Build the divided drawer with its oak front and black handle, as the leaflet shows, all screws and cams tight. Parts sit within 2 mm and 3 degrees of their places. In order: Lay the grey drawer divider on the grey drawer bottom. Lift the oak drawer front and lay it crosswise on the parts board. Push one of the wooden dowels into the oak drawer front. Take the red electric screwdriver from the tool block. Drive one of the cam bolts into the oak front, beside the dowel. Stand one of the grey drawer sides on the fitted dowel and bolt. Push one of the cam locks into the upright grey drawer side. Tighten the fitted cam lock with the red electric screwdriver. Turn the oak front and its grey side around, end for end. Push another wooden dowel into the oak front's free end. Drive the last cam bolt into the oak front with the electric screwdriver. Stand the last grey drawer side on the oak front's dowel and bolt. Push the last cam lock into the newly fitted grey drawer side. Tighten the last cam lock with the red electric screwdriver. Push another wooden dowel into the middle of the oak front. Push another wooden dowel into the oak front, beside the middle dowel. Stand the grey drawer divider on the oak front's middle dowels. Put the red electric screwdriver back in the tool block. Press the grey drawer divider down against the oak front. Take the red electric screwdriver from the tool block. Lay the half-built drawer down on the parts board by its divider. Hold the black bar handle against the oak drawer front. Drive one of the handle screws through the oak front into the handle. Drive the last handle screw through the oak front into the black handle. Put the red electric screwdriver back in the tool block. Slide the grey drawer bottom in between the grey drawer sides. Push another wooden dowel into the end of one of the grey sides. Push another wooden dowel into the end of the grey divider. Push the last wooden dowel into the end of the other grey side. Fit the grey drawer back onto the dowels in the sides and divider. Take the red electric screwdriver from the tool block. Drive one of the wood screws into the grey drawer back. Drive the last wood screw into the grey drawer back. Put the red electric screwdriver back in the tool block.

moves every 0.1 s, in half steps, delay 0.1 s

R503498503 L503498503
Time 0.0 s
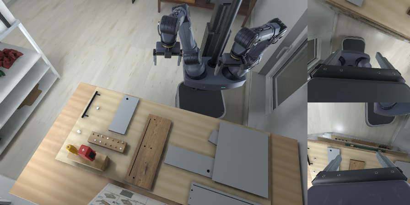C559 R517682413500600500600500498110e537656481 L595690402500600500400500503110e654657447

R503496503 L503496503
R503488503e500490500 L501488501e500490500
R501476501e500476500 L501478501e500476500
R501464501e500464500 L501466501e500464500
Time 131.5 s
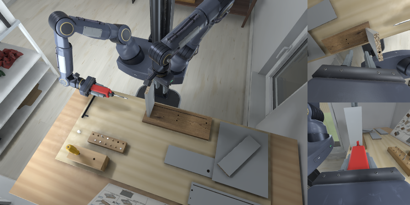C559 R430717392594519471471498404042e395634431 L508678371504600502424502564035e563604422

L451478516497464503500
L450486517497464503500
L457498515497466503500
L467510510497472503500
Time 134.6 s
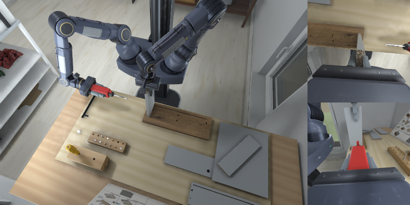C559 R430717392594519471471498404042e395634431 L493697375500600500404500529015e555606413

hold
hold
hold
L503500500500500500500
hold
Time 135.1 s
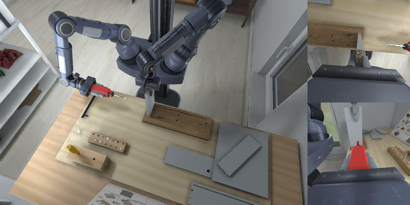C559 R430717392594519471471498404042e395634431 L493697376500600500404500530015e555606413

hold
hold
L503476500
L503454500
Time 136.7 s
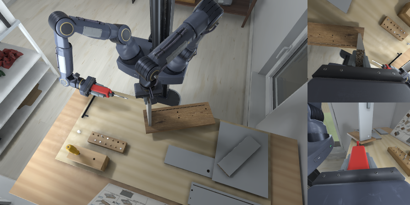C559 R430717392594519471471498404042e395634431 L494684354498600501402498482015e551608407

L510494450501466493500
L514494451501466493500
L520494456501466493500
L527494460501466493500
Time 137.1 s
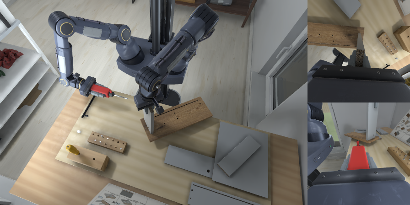C559 R430717392594519471471498404042e395634431 L495684343497600500410498457015e546611402

L536494465504466493500
L542494468504466493500
L542494471504466496500
L541494469504466496500
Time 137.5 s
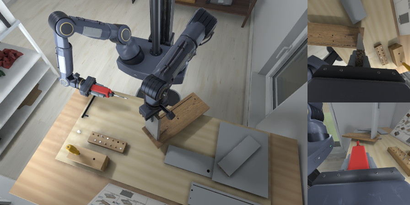C559 R430717392594519471471498404042e395634431 L500684334498600499424498436015e546612399

L541494469505466494500
L542494471504466493500
L542494471504466496500
L541494472505466497500
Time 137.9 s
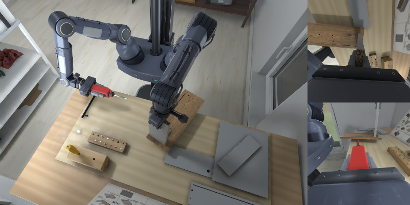C559 R430717392594519471471498404042e395634431 L508684326498600499443498418015e546614397

L542494473507464495500
L541494478505466494500
L545494486505466497500
L549494496504466498500
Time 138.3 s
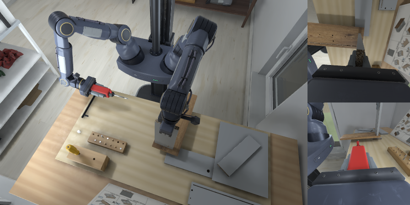C559 R430717392594519471471498404042e395634431 L516684320499600498466498406015e546616394

L551492506507466498500
L553492510510466495500
L553492512513466498500
L552494511510466498500
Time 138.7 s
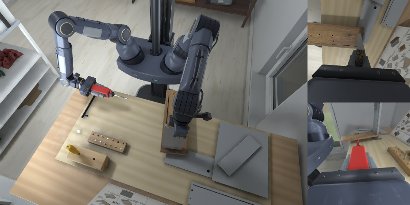C559 R431717392594519471471498404042e395634431 L526684318499600498492498400015e549615395

L553494512507466498500
L552494514507466498500
L555494514510466501500
L550494513510466501500
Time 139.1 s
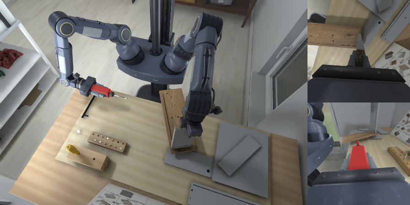C559 R430717392594519471471498404042e395634431 L537684320501600499517499401015e552614397

L550492515508466500500
L549492520507466501500
L545494527509466502500
L542494534509464502500
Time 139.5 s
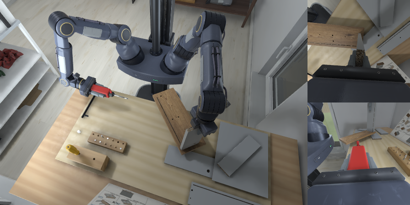C559 R431717392594519471471498404042e395634431 L548684321501600500541499409015e554613399

L535492542507466504500
L533492548507468504500
L534492552507466504500
L533494551507466504500
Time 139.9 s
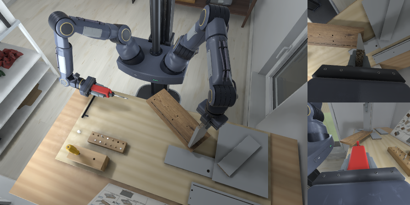C559 R431717392594519471471498404042e395634431 L556684328500600500564500423015e558610405

L533494548506466505500
L531492549507466507500
L531492549507466507500
L531494549506466505500
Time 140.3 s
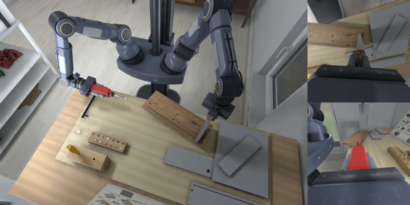C559 R431717392594519471471498404042e395634431 L564684337500600501581500442015e561607413

L533496548504468504500
L528500544505470507500
L520512534503478508500
L511524523503486508500
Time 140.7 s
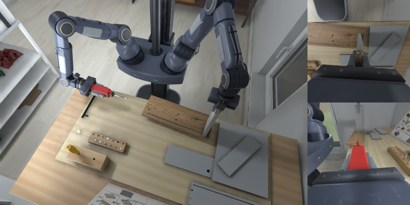C559 R431717392594519471471498404042e395634431 L571685346501600501593499463015e565605421

L504536514
L499540507503498508500
L498532506
L499520504
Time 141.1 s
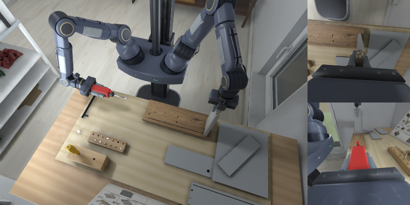C559 R431717392594519471471498404042e395634431 L573693348501600501595500469015e565605421

hold
hold
L498494506
hold
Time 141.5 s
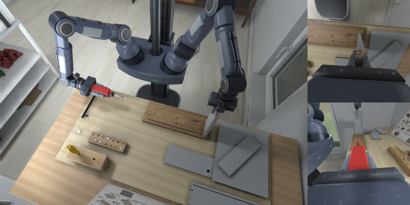C559 R431717392594519471471498404042e395634431 L573696348500600501595501469015e565605419

L498500506497498500520
hold
L499500501
hold
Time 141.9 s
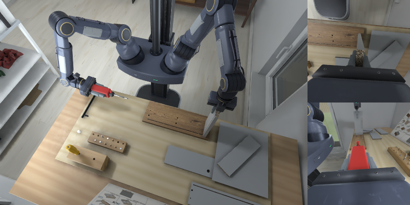C559 R431717392594519471471498404042e395634431 L573696349500600500595500470015e565605420

hold
hold
hold
hold
L500490503
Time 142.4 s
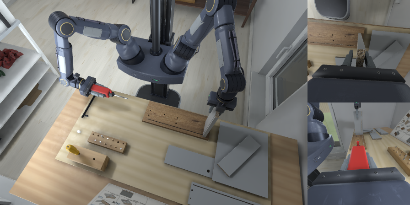C559 R430717392594519471471498404042e395634431 L572697349500600500595500470035e565605420

L500478503
L501458501
L500442503
L499434501500502500500
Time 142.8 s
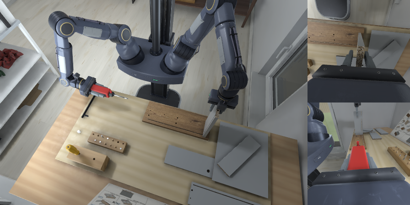C559 R430717392594519471471498404042e395634431 L572691349500600500595500470035e565605422

L499438501500506500483
L494446500500512500500
L492460500501520501500
L487474499501528501500
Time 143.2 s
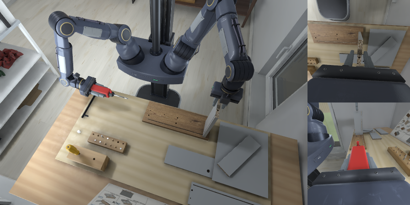C559 R431717392594519471471498404042e395634431 L572679349500600500594500465022e567604425

L483482498501534501500
L480488498501538501500
L477490498501540501500
L479494497501538501500
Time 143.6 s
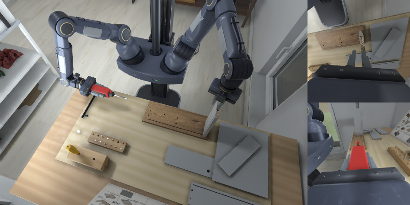C559 R430717392594519471471498404042e395634431 L568676348499600501582502442018e566604425

L479494497500538503500
L476496497500538503500
L476496497500538503500
L476498497501538501500
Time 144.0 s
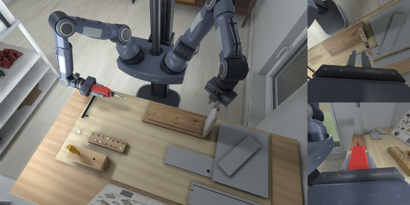C559 R431717392594519471471498404042e395634431 L563675347498600502563503422018e566604424

L476500497501538501500
L473502497501540501500
L473502497500540503500
L474502496500538503500
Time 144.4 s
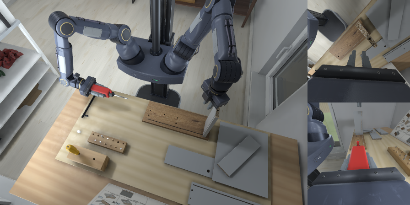C559 R430717392594519471471498404042e395634431 L557675346498600504538505408018e564605422

L474504496500538503500
L473506495501538501500
L471506496501538501500
L471506496500538503500
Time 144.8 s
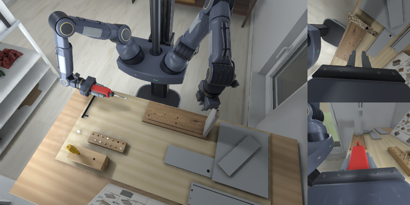C559 R430717392594519471471498404042e395634431 L552676345498600506511506401018e563605419

L471508496500538503500
L473508497500538503500
L471508496500540503500
L471510496501540501500
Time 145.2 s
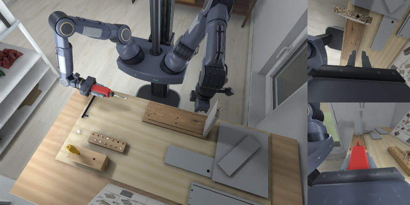C559 R430717392594519471471498404042e395634431 L545678344497600507483506402018e562606416

L471510496501538501500
L471510496500538503500
L471510496500538503500
L471510496501538501500
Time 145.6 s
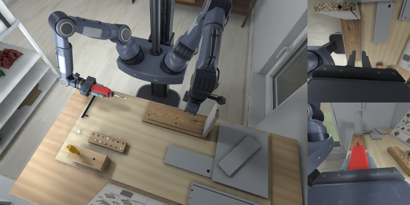C559 R430717392594519471471498404042e395634431 L539680343498600508456506410018e560607413

L471510496501538501500
L470512495500540503500
L470512495500540503500
L473512495500538503500e496510478
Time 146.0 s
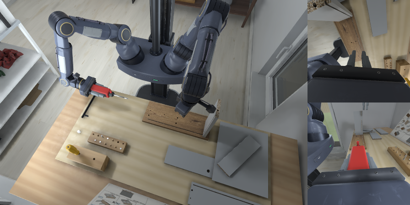C559 R430717392594519471471498404042e395634431 L533683341499600509433506426018e558608410

L473512495500538503500
L474512496501538501500
L470512497501538501500
L471512496500538503500
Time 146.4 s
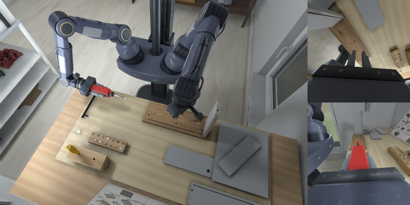C559 R430717392594519471471498404042e395634431 L527686340501599510415506447018e556609406

L470514495500538503500
L473512495501538501500
L470512495501540501500
L471512496500540503500
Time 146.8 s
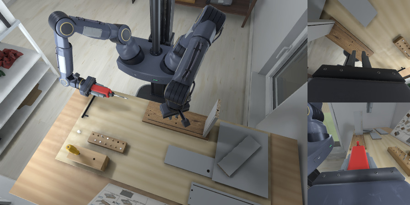C559 R430717392594519471471498404042e395634431 L520688339503599511404505473018e553611402

L471514496500538503500
L471514496500538503500
L471514496500538503500
L471514496500538503500
